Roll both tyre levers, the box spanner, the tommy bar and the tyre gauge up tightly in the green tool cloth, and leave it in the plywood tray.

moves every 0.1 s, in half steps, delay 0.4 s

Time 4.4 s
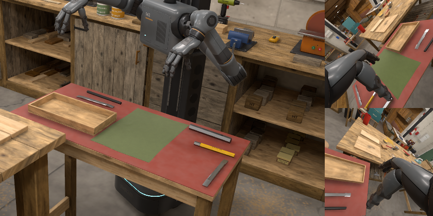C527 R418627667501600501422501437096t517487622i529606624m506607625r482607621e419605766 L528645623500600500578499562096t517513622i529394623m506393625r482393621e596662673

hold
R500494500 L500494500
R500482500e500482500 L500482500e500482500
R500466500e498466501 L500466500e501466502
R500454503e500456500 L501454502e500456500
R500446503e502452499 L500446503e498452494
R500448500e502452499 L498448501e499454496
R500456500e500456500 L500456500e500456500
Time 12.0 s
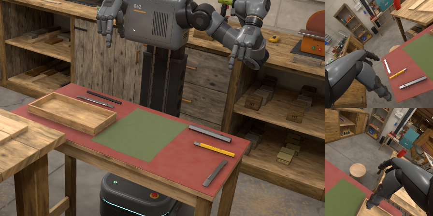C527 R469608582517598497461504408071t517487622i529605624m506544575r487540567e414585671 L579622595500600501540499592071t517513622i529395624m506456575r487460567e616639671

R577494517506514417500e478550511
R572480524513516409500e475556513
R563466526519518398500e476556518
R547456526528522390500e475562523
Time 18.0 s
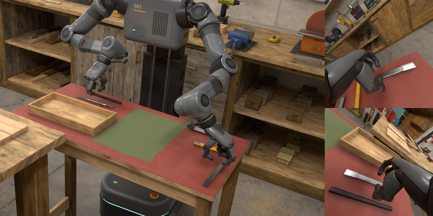C527 R444694658500600500437500423015t518524607i526569609m506544575r487540567e403658747 L565694540501600500405500531016t518476607i526431609m506456575r487460567e575643632

R497540490 L502538493
R497538490 L499538493
R496534495e498498501 L499532496
R498526501 L500522500
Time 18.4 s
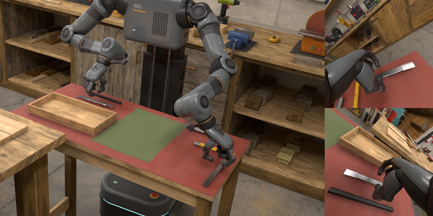C527 R444696657500600500437500422015t518524607i526569609m506544575r487540567e403658747 L565696539500600500405500531016t518476607i526431609m506456575r487460567e575644632

R500514503 L500512503
R501506502 L501506502
R500506500500500500500t500499501
hold
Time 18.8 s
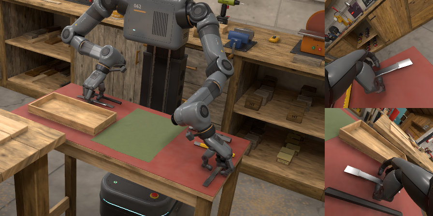C527 R443703656500600501437500422015t518524607i526569609m506544575r487540567e403659746 L565703538499600500405499530016t518476607i526431609m506456575r487460567e571645632

Rt500502501i500498501 Lt500497500i500502500
Rt500504501i500496501 Lt500495500i500504500
Li500504500
Ri500496500 Li500504500
Ri500495500 Lt500498500i500504500
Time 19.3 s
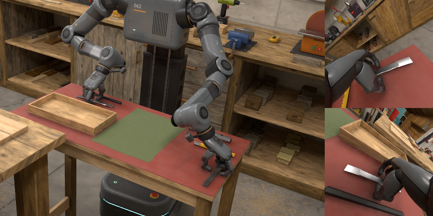C527 R443704656500600500438500422015t517525607i526569608m506544575r487540567e403658747 L565705538499600500405500531016t518476607i526432609m506456575r487460567e571645632

Rt500502500 L499500498i500504500
Rt500497500i500496500 Lt500498500i500504500
Ri500496501 Lt500497500i500500501
Rt500497501i500496501 Lt500501500
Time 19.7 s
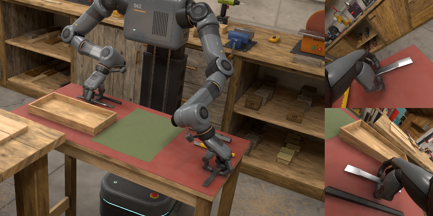C527 R443704656500600500438500422010t517528607i526564609m506544575r487540567e403658747 L565705538499600500405499531009t518471607i525436608m506456575r487460567e571645632

Ri500496501 Lt500499499i500503499m500500499r500500499
Ri500501500 Lt501496498i500506497m500500497r500500497
Rt500503500i500499499m500500499r500500499 Lt501494497i500507496
Rt501506499i500496498m500500497r500500497 Lm500500497r500500497
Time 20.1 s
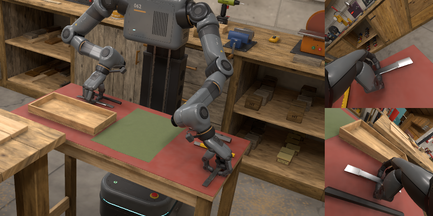C527 R443704656500600500438500422009t517526607i525559608m506544575r487540567e403658747 L565705538499600500405499531006t517470608i525439609m506456575r487460567e571645632

Rt501507498i500494497 Lt501493498i500507497m500500497r500500497
Rt500505499m500500497r500500497 Lm500500497r500500497
Rt500506499i499492497m500500497r500500497 Lm500500497r500500497
Rm500500497r500500497 Lm500500497r500500497
Rm500500497r500500497
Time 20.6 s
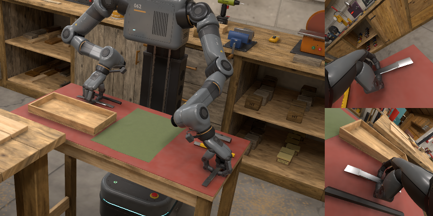C527 R443704656500600500438500422006t517528607i525558608m506544574r487540566e403658747 L565705538499600500405499531005t517470607i525440608m506456572r487460564e571645632

Lm500500497r500499497
R500502500m500500497r500500497 L502500499
R502484499 Lm500500497
R505460496 Lm500499498r500499499
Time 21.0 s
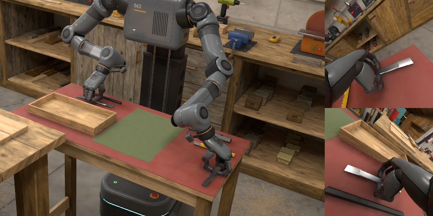C527 R443704656500600500438500422005t517529607i525558609m506544570r487540561e403658747 L565705538499600500405499531005t517469607i525440609m506456568r487460560e571645632

R516430484t501506497i499492495m500500497r500501499 L498500501
R529418473e513518437
R551440449500502500500e530528408 L501500502
R567474431m500501499r500501499e551534392
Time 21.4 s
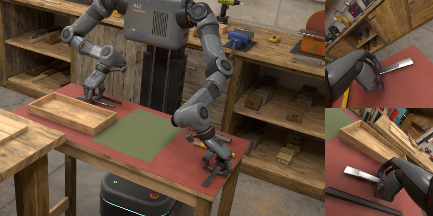C527 R443702656500600500437500422005t517529608i525558609m506544567r487540558e403659746 L565705538500600500405500531005t517469607i525440609m506456565r487459557e571645632

R577494423500502500500e561530392
R577498423500502500500e563518401 L502500499
R575498424500502500500e565508407 L500500500
R575498424500502500500e566500414
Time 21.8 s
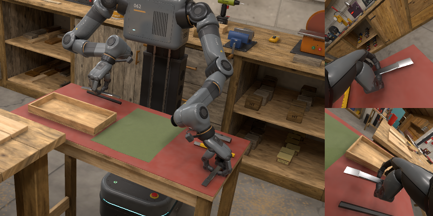C527 R452689647500600500437500423005t516529607i525558609m506544564r487541558e406663734 L565705538499600500405500531005t517469607i525440609m506455564r487458557e571645632

R575498424499502498500e567492421
R575498424497502500500e568486425
R576500426497504500500e570480428
R576502426 L500500500
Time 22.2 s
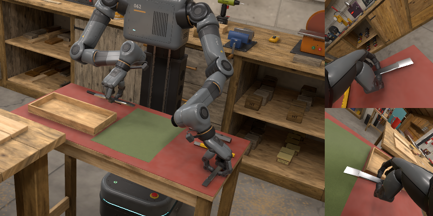C527 R466689632500600501436500423006t516529607i525558609m506545564r487542557e420667711 L565705538499600500405500531005t517469607i525440609m506455564r487458557e571645632

R570516428499502498500
R563532435e556466451
R544538453e529466460
R524534470e510474471
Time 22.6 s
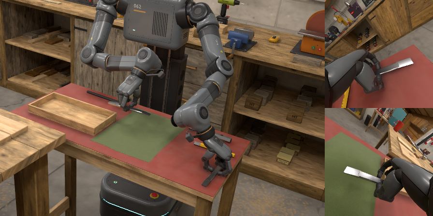C527 R485689614499600501434500425006t516529607i525558609m506545564r487542557e436664694 L565705538499600500405500531005t517469607i525440609m506455564r487458557e571645632

R510522487e501486486
Rt502505498r500501500
R500500500
hold
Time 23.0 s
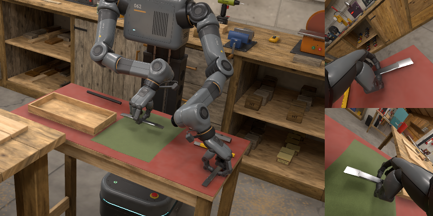C527 R497696601499600501433500426006t516529607i525558609m506545564r487542557e448657683 L565705538499600500405500531005t517469607i525440609m506455564r487458557e571645632

hold
R505506512499504498500e496500498
R512512521499506498500e493496495
R514518523500506500500e494492492
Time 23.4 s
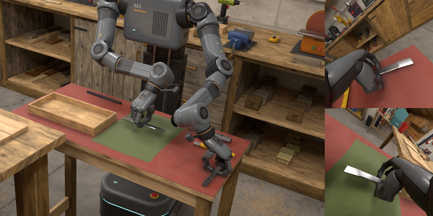C527 R498697600500600500433500426006t517529608i525558609m506545564r486543557e448655681 L565705538499600500405500531005t517469607i525440609m506455564r487458557e571645632

R511522519500506500500e495490491
R506520510e495492491 L501500502
R503516503e496494493
R498510501e497496497 L500500500
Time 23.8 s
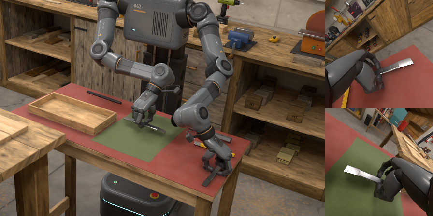C527 R499699603500600500431500427006t517529608i525558609m506545564r486543557e447655680 L565705538499600500405500531005t517469607i525440609m506455564r487458557e571645632

hold
hold
hold
R500500500t501503499i500496498
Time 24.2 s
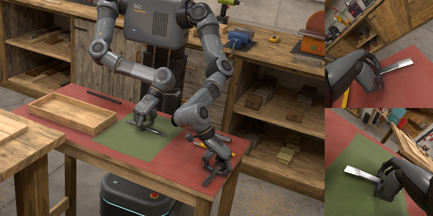C527 R501704605500600500430500429006t517529608i525558609m506545564r486543557e446653679 L565705538499600500405500531005t517469607i525440609m506455564r487458557e571645632

Rt499500500i500499500
Rt500499500i500501500
Rt500498500i500502500
Rt500497500i500502500
Rt500497500i500503500
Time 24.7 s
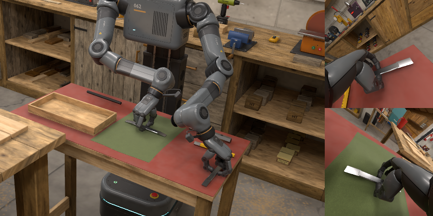C527 R501704605500600500430500429006t517529608i525558609m506545564r486543557e446653679 L565705538499600500405500531005t517469607i525440609m506455564r487458557e571645632

Rt501495500i501508500m500499504r500499504
Rt501498499i501507499m500500506r500499505
Rt500501499m500500506r500499505
Rt500502500m500500506r500499505
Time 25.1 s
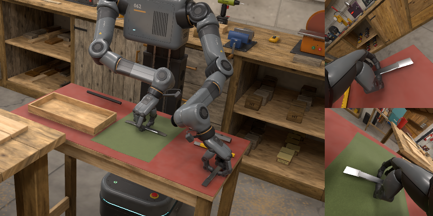C527 R501704605501600500430500429010t517526608i525560610m506545564r486543557e446653679 L565705538499600500405500531005t517469607i525440609m506455564r487458557e571645632

Rm500500505r500499505
Rm500499504r500499504
Ri500499500
hold
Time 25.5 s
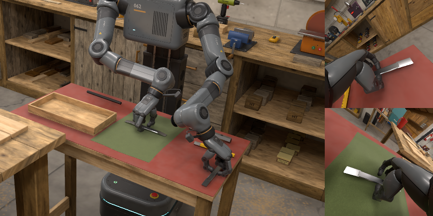C527 R501704605501600500430500429016t517524607i526567609m506545569r487542561e446653679 L565705538499600500405500531005t517469607i525440609m506455564r487458557e571645632

Rm500500501
R500490500 L498490501
R500472503 L498470501
R493448511 L494444508500504500500t501493498i499509496r500499500
R484424524 L483420517500508500500e539486506
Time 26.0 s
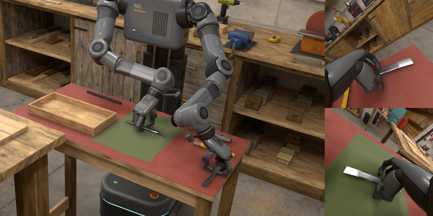C527 R501704605501600500430500429014t517525608i526567609m506543574r487540566e446653679 L565705538499600500405500531005t517469607i525440609m506455564r487458557e571645632

R466430544 L469424534499520498500
R447462570501498502500e433514529 L447454552499538498500
R434486586e419522547 L436482564500548500500
R429498593501498502500e419524559 L432494565500550500500
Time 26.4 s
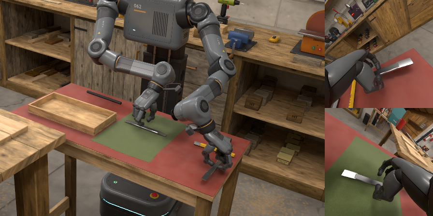C527 R500696606501600500430500429014t517525608i526567609m506544575r487540567e445652679 L564697539499600500405499533005t517469607i525441609m506455564r486457557e573645632

R428502594e420520567 L432498565500552500500
R429502593503498500500e422512572 L433498566502552499500
R429502593e425506578 L433500566502552499500
R429502593501498502500e426498583 L432500565501550502500
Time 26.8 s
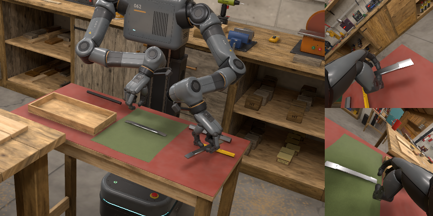C527 R488688621500600499430500428014t517525608i526567609m506544575r487540567e431655685 L553688550500600499418500558005t517470608i525441609m506455564r486457557e585645638

R429504593501498502500e425488588 L432498565501550502500
R429504593503498500500e428476594 L432498565500552500500
R437506581503498500500 L439500558500548500500
R453512562e470494595 L450500549500538500500
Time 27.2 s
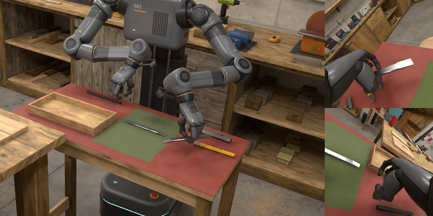C527 R473688641501600499431500427014t517525608i526567609m506544575r487540567e414658700 L538688565501600500447501585005t517470608i525441609m506455564r486457557e593647645

R466518547e523542627 L459498542501532502500
R471522543e555556647 L459500542501532502500
R472524539e535524614 L447498552500540500500
R479522528e510496565 L436502561500546500500
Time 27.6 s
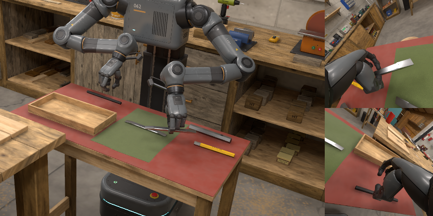C527 R459688660500600500433500426014t517525608i526567609m506544575r487540567e399653721 L524688578500600499481501598005t517470608i525441609m506455564r486457557e598646649

R489514512e499494527 L433514561500540500500
Re499498506 L441526554500528500500
L456528541501516502500
L474524525
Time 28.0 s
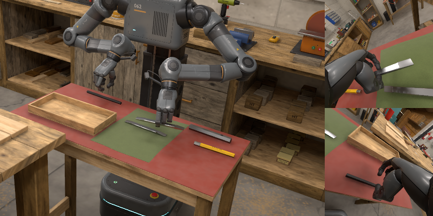C527 R453692668500600501433501426014t517525608i526567609m506544575r487540567e405660747 L515688587500600500504500600005t517470608i525441609m506455564r486457557e599645650

L489512512
Lt503492497i500508494
hold
hold
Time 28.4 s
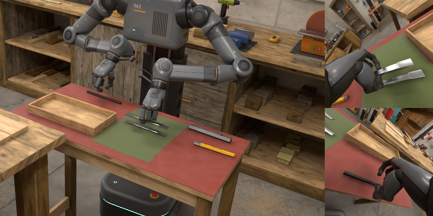C527 R452694669500600500433500426014t517525608i526567609m506544575r487540567e405659750 L502694599500600500527500596005t517470608i525441609m506455564r486457557e597648650

L500498500
hold
R497510500 L502504506500498500500
R497526500 L507514515500496500500
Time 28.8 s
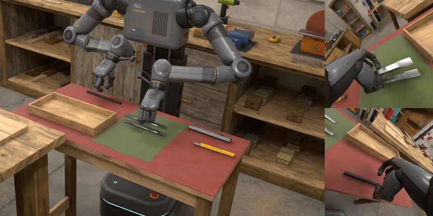C527 R452694669500600500433500426014t517525608i526567609m506544575r487540567e405659750 L501695600500600500527500596005t518470608i525441609m506455564r486457557e595650651

R499536498 L510522518500496500500
R500538500499500498500 L508524516500496500500
R500534500 L505522509
R498528501 L501518504
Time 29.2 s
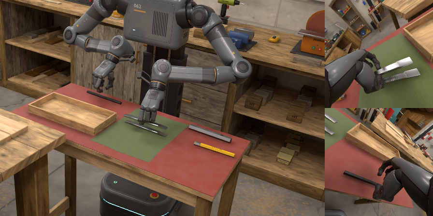C527 R451696669500600500433500426014t517525608i526567609m506544575r487540567e405659751 L502696601500600500526500597005t518470608i525441609m506455564r486457557e596650651

R500516500 L500512500
L500504500
hold
Ri500501501
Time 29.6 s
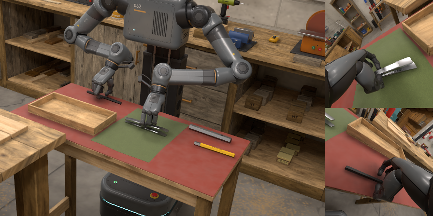C527 R451703669500600500433500426014t517525608i526567609m506544575r487540567e405659752 L503701604500600500524500597005t518470608i525441609m506455564r486457557e597652654

Rt500501501i500500501 L500500500t501493498i499507496
Rt500505501i500496501 Lt501497499i500503498
Lt500501500i500499500
Rt500504500i500495500
Ri500495500 Lt500502500i500498500
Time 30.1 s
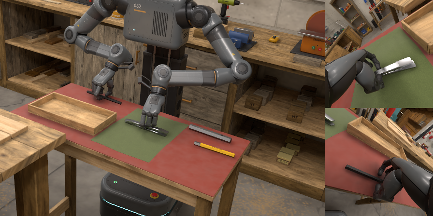C527 R451704669500600500433500426013t517525607i526567609m506544575r487540567e405659753 L503702604500600500524500597005t518470608i525441609m506455564r486457557e596652654

Ri500495500 Lt500502500
Rt500502500i500495500 Lt500504500i500496500
Ri500496500 Lt500504500i501494500m500501505r500502504
Rt500503501i500500501 Lt500502500m500500506r500503506
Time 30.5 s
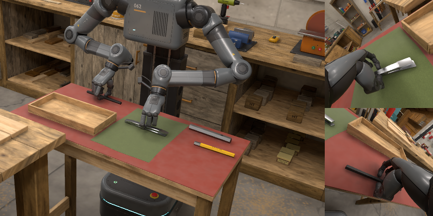C527 R451704669500600499433500426007t517530607i525562609m506544575r487540567e405659753 L503702604500600500524500597007t518471608i525439609m506455564r486457557e597652655

Rt500503501 Lm500500506r500502507
Rt500501500i500499500 Lt500499500m500500506r500501506
Rt500502499i499495498m500500497r500500498 Lm500501505
Rt501505498i500492496r500500497
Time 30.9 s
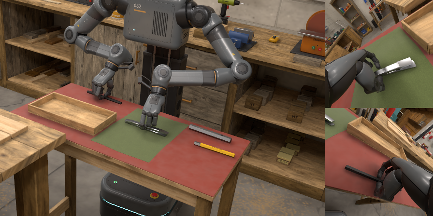C527 R451704669500600499433500426002t517532607i525557608m506544575r487540567e405659753 L503702604500600500524500597013t518475608i526434609m506456566r487458559e597652655

Ri500494497m500500497 Lm500500502r500500501
Rt501503499i500497499m500500497r500500497
Rt500503500m500500497r500500497
Rm500500497
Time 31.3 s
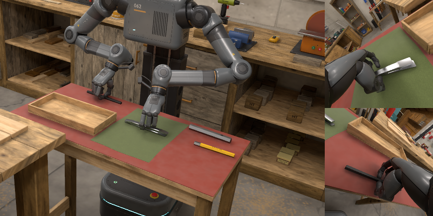C527 R451704669500600499433500426001t517533607i525557608m506544575r487540566e405659753 L503702604500600500524500597014t518475608i526433609m506456573r487460565e597652655

hold
L499484498
L500462500
L506434501e509478482
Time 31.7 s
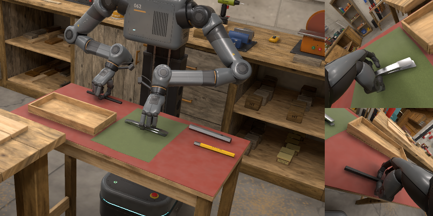C527 R451704669500600500433500426000t517533606i525555608m506544570r487540562e405659753 L503702604500600500524500597014t518474608i526433609m506456575r487460566e597652655

L516412500
L546424498
L578456497
L582480499500500497500
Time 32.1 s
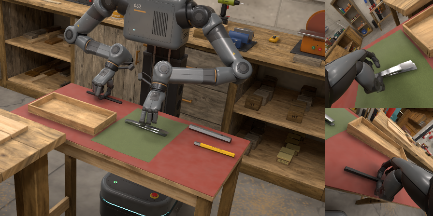C527 R451704669500600500433500426000t517533607i525555608m506544569r487540561e405659753 L503698604500600500523500597014t518474608i526433609m506456575r487460566e597651654

L562494500
L534500497
hold
hold
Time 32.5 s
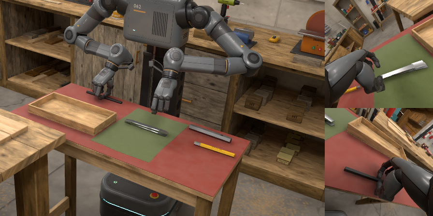C527 R451704669500600500433500426000t517533607i525556608m506544569r487540561e405659753 L516683603500600500523500597014t518474608i526432609m506456575r487460566e606642655

hold
L500500500
Lt500501502i500498503m500500502
Lt499508510i501489512m500499515r500501508
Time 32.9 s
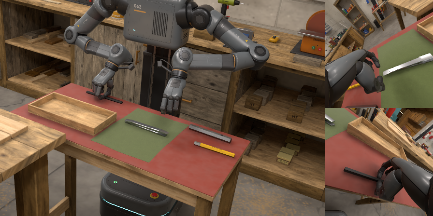C527 R451704669500600500433500426000t517533607i525556608m506544569r487540561e405659753 L522682603500600500523500597014t518474608i526432609m506456575r487460566e613636660

Lt499521515i502474515m500482537r500498529
Lt500533512i502470511m500450546r498470551
Lt501528505i502476503m500441533r496443546
Lt501518499i501489499m500454512r495443525
Lt500508498i501494498m500480500r497464505
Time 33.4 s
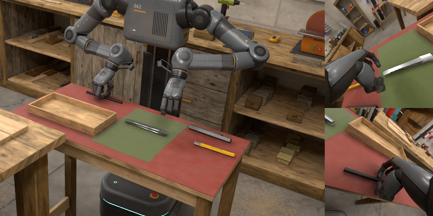C527 R451704669500600500433500426000t517533607i525556608m506544569r487540561e405659753 L522682603500600500523500597021t517479614i526425618m506457584r487461571e613636660

Li500497499m500492499r499484498
Lm500497500r499490498
hold
R500494500 L510502499500502500500t500488502i499510502m500507500r500505500
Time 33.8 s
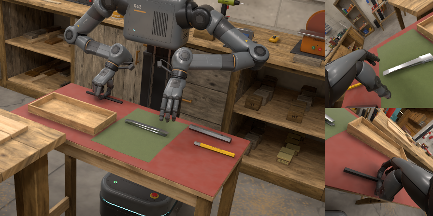C527 R451704669500600500433500426000t517533607i525556608m506544569r487540561e405659753 L522682603500600500523500597096t517510623i529397624m506397625r483407623e613636660

R502476499 L530502498500506500500t500483502i499512501m500512500r501512500e527462519
R505452493t502504499i500496499r500501500 L556504498500512500500t500484501i499511501m500512500r501512500e544432537
R513428484i500495498 L581504497500516500500t500489500i499510500m500512500r501511500
R523428471t501505498m500500499r500501499e530534452 L595506499501520502500t500489500i499511500m500512500r501512500e547414575
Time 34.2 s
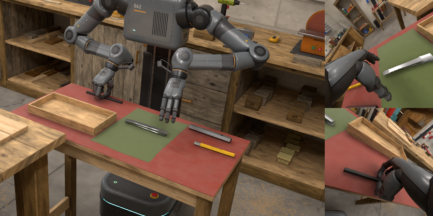C527 R451704669500600500433500426000t517533607i525556608m506544569r487540561e405659753 L522682603500600500523500597096t517513622i529394623m506393625r482394621e613636660

R536454449t501506498i500494497m500500498 L601506496500522500500t500486500i499510500m500512500r501512500e537448591
R545478432t501507497i500493496m500501498r500501498 L606510495500522500500t500487500i499510500m500512500r501512500
R552492422t501508497i499492496m500501498r500501498 L604520494500518500500i499511500m500512500r501511500
R556496420498498501500 L594528494500514500500t500498500i499506500m500505500r500505500
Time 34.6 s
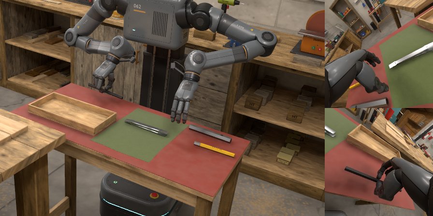C527 R453693666501600500433500426000t518533607i525555609m506544569r487541561e406661749 L536683602500600500533500594068t517494624i528410625m506409625r484409621e621622668

R557498419t501509496i499491495m500500498r500500498e548510408 L568530498t500499500i499506500m500505500r500504500
R556500417e548502411 L541526499t500498500i500502500m500501500
R554500418500500500500e551496418 L517516499t500493499i500505499m500503500
R554498418e554492424 L504506499t500499500i500502500m500501500
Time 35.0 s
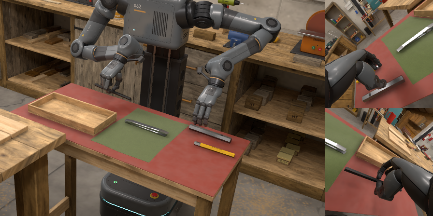C527 R463689651500600500433500426000t517534608i525554609m506545566r487542559e417670731 L558686601499600500547500588040t517480624i526423625m506424625r485424621e627612685

R554498418e555486428 Li500500499m500501500
R556500417e555480431 Li500499500
R556498417e554474434
R554500418e554470437
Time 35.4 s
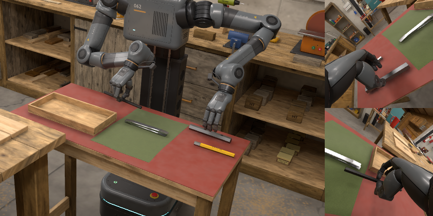C527 R475689633499600501433500426000t517534608i525554610m506545564r487542557e428671712 L566691601499600500548500588033t517477623i526428625m506426625r485427621e628610690

R554506421e543460436 L501500502
R548512426e526448431 L500500500
R534516443e511450444
R520516462e505464465
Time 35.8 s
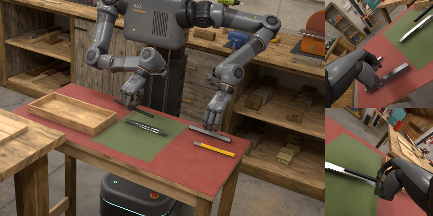C527 R487688615499600501433500426000t517534608i525554610m506545564r487542557e441666696 L566691601499600500548500588035t517479624i526427625m506427625r485427621e628610689

R509510482e500484484 L498498501
hold
hold
R498498501
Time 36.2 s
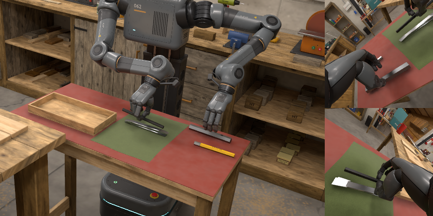C527 R497691601499600501433500426000t517534608i525554610m506545564r487542557e448656682 L566691601499600500548500588035t517479624i526427625m506427625r485427621e628610689

hold
hold
R505506512e490498498 L500514503499500498500
R512514524500498500500e485496497 L502530506499498498500
